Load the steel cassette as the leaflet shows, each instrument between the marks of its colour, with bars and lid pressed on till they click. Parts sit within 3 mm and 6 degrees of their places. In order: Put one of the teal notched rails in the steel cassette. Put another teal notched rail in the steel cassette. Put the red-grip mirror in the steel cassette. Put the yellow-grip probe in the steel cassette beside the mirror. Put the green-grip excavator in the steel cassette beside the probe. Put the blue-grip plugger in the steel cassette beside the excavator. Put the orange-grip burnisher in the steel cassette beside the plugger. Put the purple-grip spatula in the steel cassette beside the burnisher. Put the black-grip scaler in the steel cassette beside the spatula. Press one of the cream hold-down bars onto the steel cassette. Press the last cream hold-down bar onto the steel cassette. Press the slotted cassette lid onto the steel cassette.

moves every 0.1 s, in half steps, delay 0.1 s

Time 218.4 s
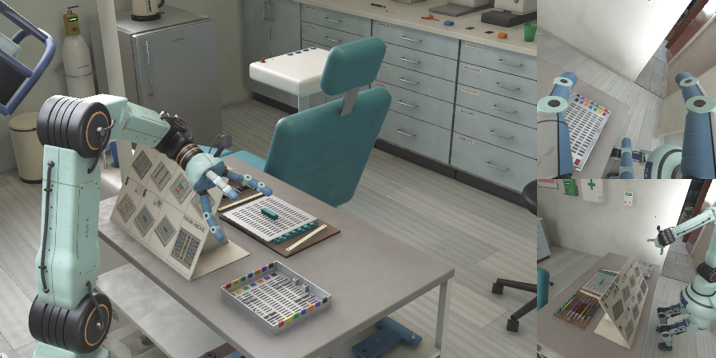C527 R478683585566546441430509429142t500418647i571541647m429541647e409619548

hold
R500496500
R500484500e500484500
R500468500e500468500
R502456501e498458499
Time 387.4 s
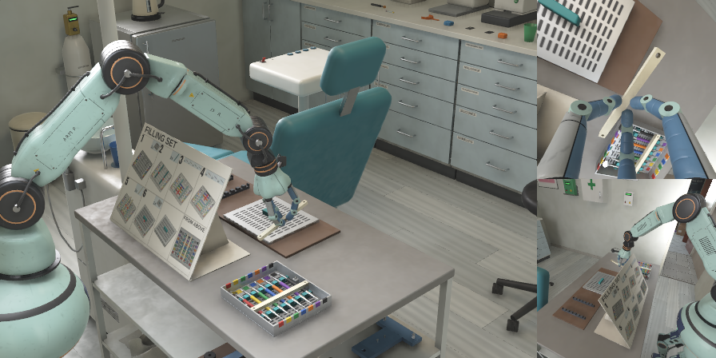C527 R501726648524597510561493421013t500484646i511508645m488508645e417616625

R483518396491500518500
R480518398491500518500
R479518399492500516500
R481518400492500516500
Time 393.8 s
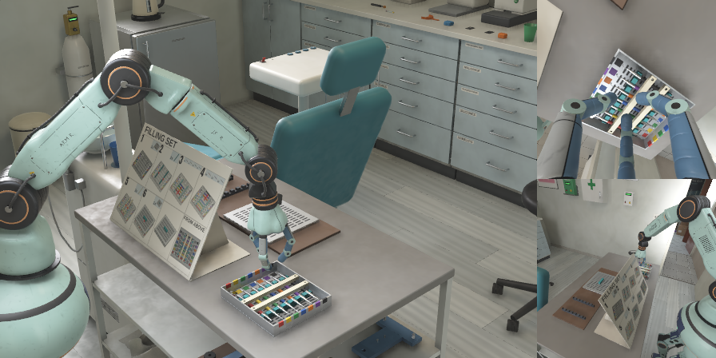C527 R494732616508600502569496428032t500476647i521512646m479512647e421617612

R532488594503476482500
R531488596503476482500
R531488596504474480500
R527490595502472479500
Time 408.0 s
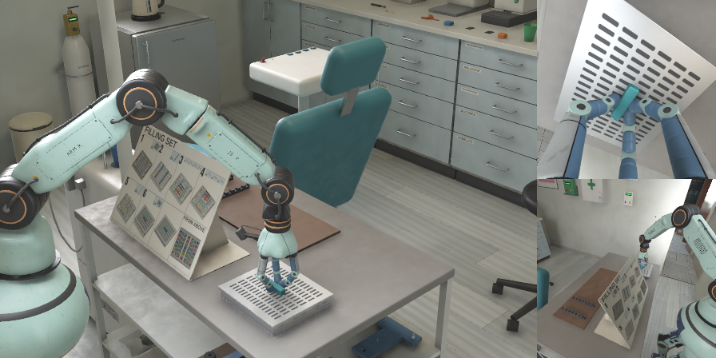C527 R496742600497600497578504562012t500481647i506509643m494509644e430627607

Rt500493499i510503502m490503502
Rt500495500i511502503m488502503
Ri510502503m490502502
Ri506501502m494501501
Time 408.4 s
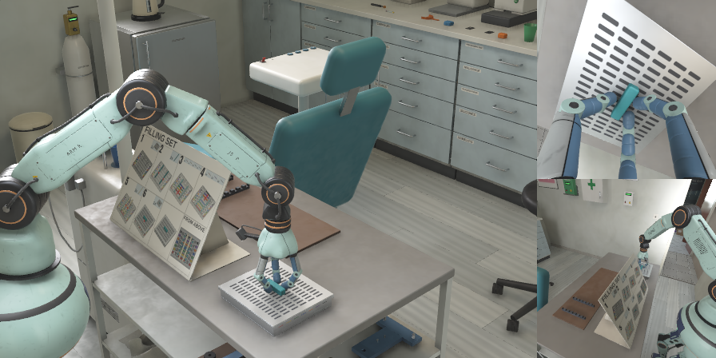C527 R496742600497600497578504562027t500474647i515512645m485512645e430627607

Ri504500501m497501501
R500498500m498500500
R500488500
R497472501t500495500i506503500m494503500
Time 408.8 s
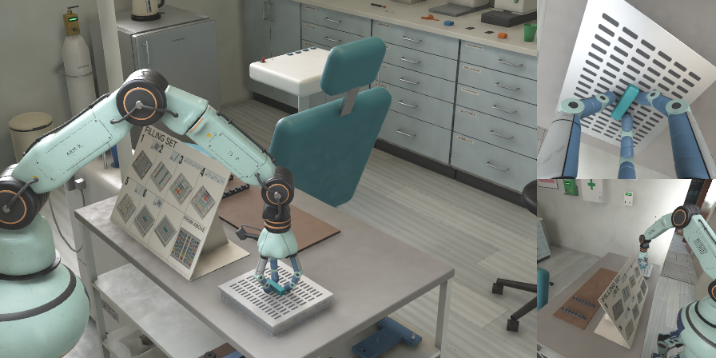C527 R496742600497600497578504562035t500474647i521512646m479513646e430627607

R487450501500500494500t500485499i514508500m486508500
R474430501501500487500
R452424501502500479500t500491500
R437428501502500473500
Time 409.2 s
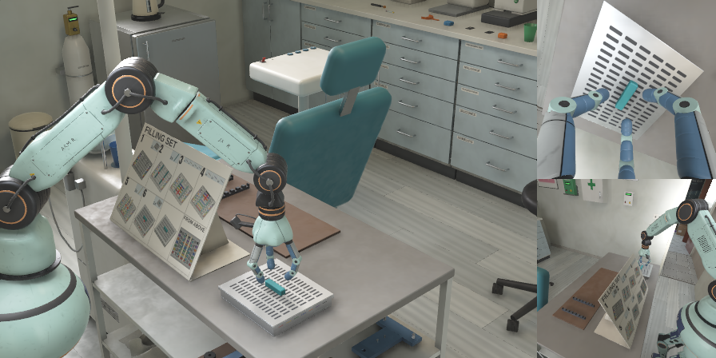C527 R494732600502600498578500562059t500461646i532518647m468519646e423618607

R433430501502500468500
R437434501501500470500
R450450502500500478500
R465466501500500485500
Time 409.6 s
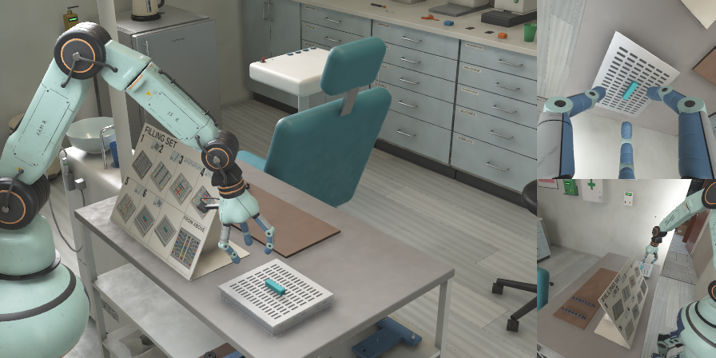C527 R480716601525597499576481562066t500458647i536520647m465521646e399600608

R478478502500500489500
R487486501500500494500
R493490502
R496494500
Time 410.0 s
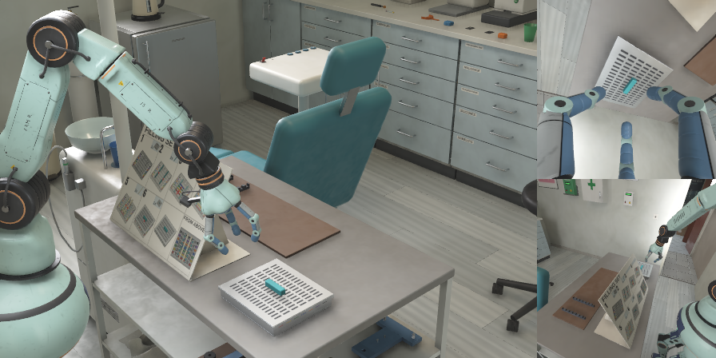C527 R474710601534594499574474562066t500458647i536520647m465521646e389595608

R498498499500500500500
hold
hold
R500498500
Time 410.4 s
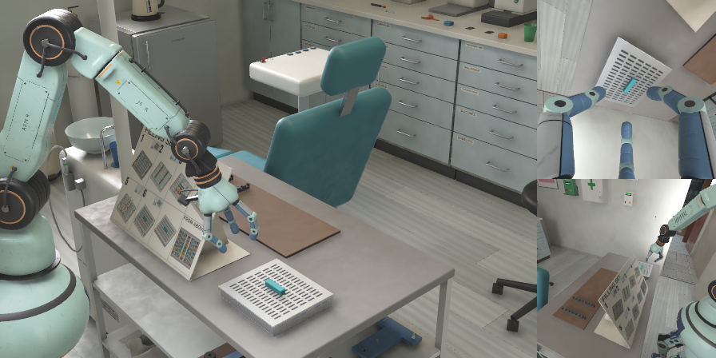C527 R474710601534594499574474562066t500458647i536520647m465521646e387594608

R500498500501500498500
hold
hold
hold
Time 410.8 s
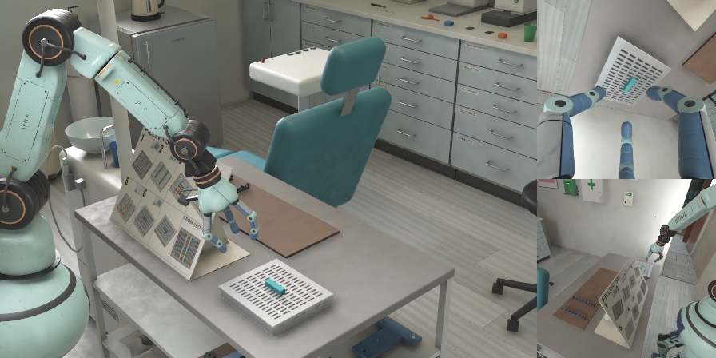C527 R474709601535594499574473562066t500458647i536520647m465521646e387594608

hold
hold
hold
hold
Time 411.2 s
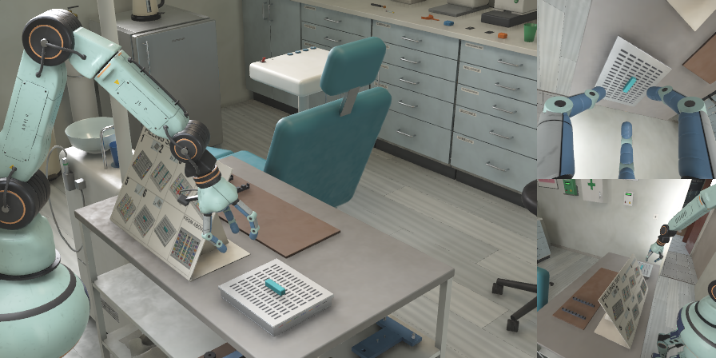C527 R474709601535594499574473562066t500458647i536520647m465521646e387594608

hold
hold
hold
hold
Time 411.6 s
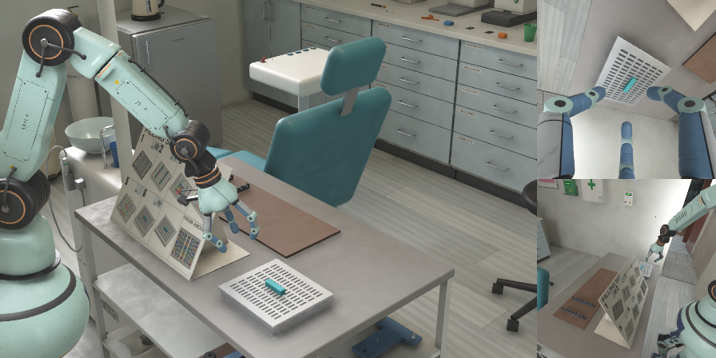C527 R474709601535594499574473562066t500458647i536520647m465521646e387594608

done
